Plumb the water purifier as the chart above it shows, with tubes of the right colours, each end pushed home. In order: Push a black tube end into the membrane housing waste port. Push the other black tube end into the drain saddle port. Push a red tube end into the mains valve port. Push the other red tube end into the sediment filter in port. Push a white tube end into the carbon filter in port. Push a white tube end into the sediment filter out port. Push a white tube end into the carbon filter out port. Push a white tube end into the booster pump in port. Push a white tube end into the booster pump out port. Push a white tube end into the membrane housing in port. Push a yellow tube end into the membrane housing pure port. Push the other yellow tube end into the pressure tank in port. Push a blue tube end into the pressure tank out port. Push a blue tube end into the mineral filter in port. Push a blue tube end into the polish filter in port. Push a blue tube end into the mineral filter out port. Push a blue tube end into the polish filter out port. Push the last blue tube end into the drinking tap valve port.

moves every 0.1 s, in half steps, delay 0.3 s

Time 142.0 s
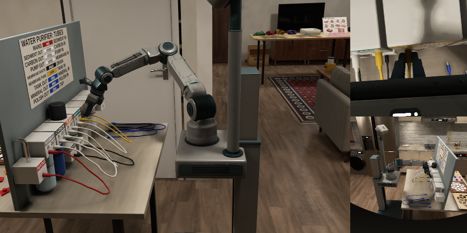C519 R386646675453588504508500600012e490575711

R502498499
R504498498
R504498498
hold
hold
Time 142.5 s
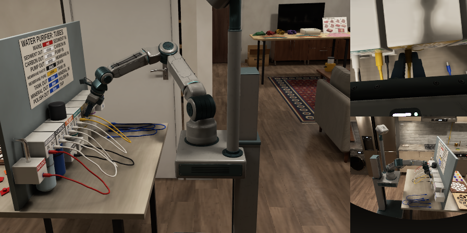C519 R386646675452588504508500600012e491575711

R504498498500500500515
R504498498500500500511
hold
hold
R507490501
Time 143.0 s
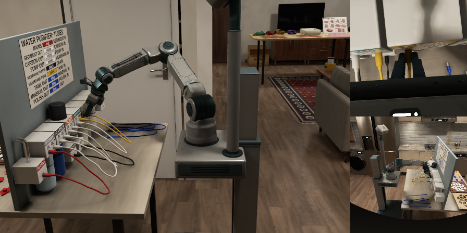C519 R387646674452587504509500600026e491574711

R520468502
R543454519499498498500
R562456543500496496500e573490524
R571476570500496494500e585506536
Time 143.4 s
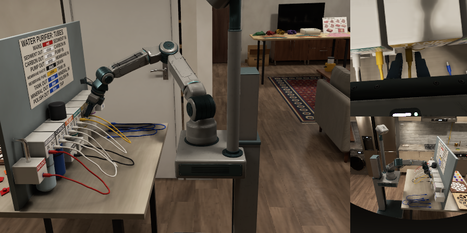C519 R388645674452587504509500600023e494573711

R571496585500494494500e584518540
R563522588499494492500e573528539
R553548584499494492500e553540538
R536572576500494489500e533548536
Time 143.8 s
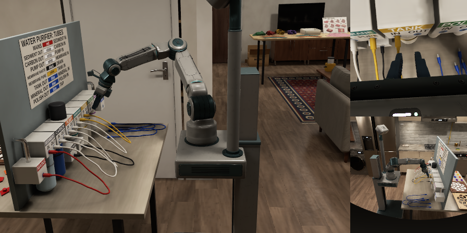C519 R400638684454589503506500600023e509573716

R524588566501492491500e512554534
R513598557501492491500e498556531
R508604551501494491500e493556529
R504602542501496491500e487556525
